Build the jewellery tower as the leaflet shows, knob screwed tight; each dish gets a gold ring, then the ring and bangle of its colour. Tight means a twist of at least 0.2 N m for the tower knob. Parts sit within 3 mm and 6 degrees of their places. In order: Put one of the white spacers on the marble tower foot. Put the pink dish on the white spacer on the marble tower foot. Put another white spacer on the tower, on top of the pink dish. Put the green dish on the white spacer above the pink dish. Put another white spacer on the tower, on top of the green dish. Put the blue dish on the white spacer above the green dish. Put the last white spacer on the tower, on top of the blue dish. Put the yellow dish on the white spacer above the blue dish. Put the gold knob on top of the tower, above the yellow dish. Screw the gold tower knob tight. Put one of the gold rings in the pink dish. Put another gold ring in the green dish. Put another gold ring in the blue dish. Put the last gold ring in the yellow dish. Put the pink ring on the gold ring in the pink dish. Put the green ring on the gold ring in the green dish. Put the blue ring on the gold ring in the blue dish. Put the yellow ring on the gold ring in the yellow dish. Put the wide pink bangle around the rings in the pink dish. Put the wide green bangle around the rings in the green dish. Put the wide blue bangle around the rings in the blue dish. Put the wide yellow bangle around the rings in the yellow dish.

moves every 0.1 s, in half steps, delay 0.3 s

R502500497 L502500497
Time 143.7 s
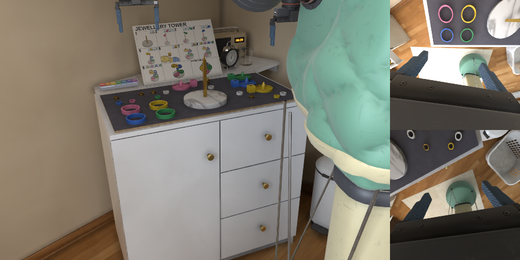C525 R583570582500600500599500514110e699562561 L450550557500600500599500514110e404462443

hold
L499500497
R503502499 L495500497502498501500
L489500495
L484502495503496502500
L477504495503494502500
L473504494503494502500e497504493
L469504492504494500500e498504492
L465506492506492502500
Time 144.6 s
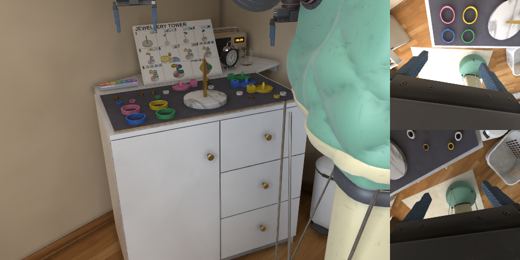C525 R583571582500600500599500514110e699562561 L447550557499600501599500515110e404463441

L460508491505490503500
L459510490505490503500e496514488
L457512489507490504500e495518485
L455516488508490503500e495524482
L455518488508490503500
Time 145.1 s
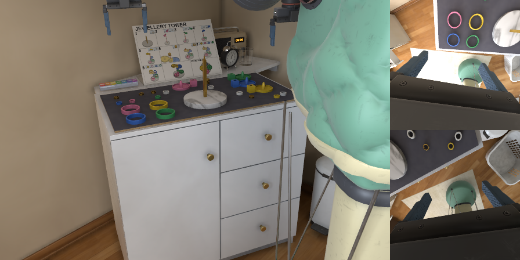C525 R583570582500600500599500514110e699562561 L438552556498600505598501522110e402469435

L454522490508488503500
L455526488506488502500e495528485
L457528489506490502500e498520489
L460530491508490503500e498520489
L467534493508490503500e497528493
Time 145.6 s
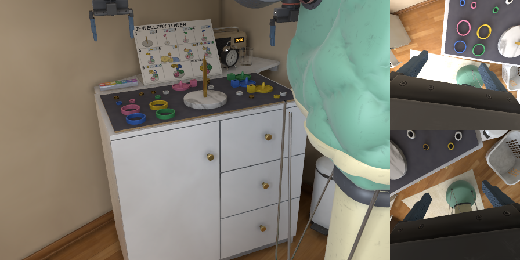C525 R583570582500600500599500514110e699562561 L427556554495599511595501531110e399481426

L470538495508490503500e495544492
L473542497508490503500e495570497
L479544503508490503500e494596498
L485548509506492502500
L494550517507494500500
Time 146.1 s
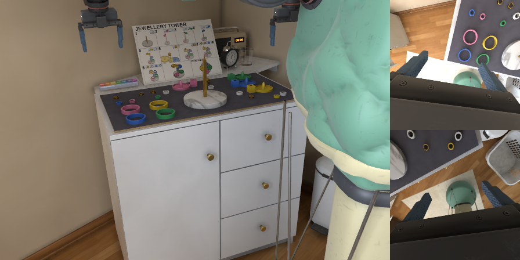C525 R583571582500600500599500514110e699562561 L417565554493598517592500540110e398489421

L499550523507494500500e501628517
L506546528509496501500e505618522
L514544538511496502500e508616532
L520546539508496503500e511610538
L524540544508498503500e513596546
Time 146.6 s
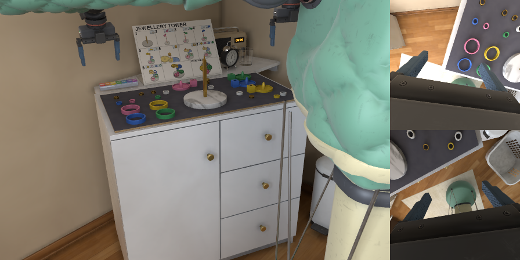C525 R583571582500600500599500514110e699562561 L412577558491597522589498546110e397507422

L531538548508500503500e514586552
L536534554508500503500e515580557
L540530557508502503500e517574561
L543526559507502504500e519568562
L547522559508502505500e520560565
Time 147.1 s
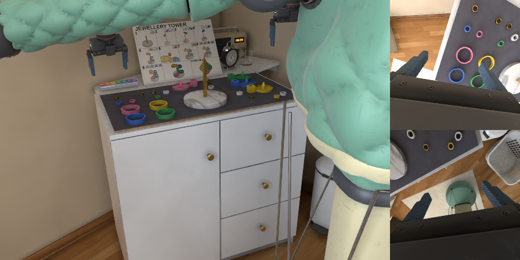C525 R583571582500600500599500514110e699561561 L417588569490595528588495548110e399529429

L551518561508504505500e521552571
L552512563508504505500e522548569
L554506561508504505500e524544570
L554504556508504505500e523538567
L554500556508506505500e523532567
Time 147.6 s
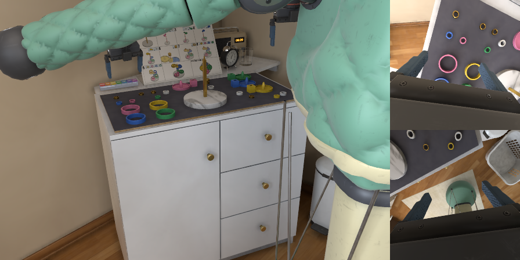C525 R583571582500600500599500514110e699562561 L428595585487593534589495546110e403542444

L554496556508506505500e525528568
L552494553507504504500e524522566
L548492548507504504500e522516562
L546492544507504504500e521514559
L543492540506504506500e522514555
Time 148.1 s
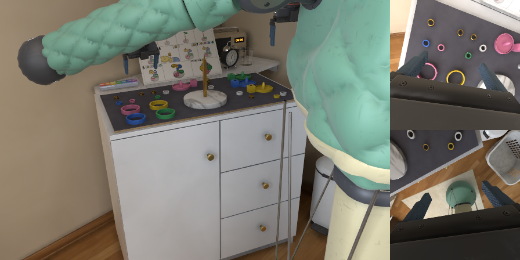C525 R583570582500600500599500514110e699561561 L442596601485590541591497541110e408550459

L539490535506504506500e521512549
L535488530507504504500e518508545
L531490525505504503500e517508540
L526490522e517506537
L522494517503502502500e515506531
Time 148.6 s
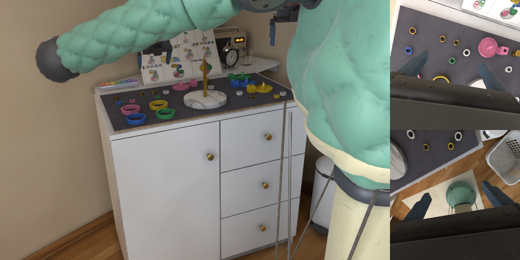C525 R583570582500600500599500514110e699561561 L453593613482587546592499538110e413552471

L517494511e513506528
L511496505e510506521
L506498502502500501500
hold
hold
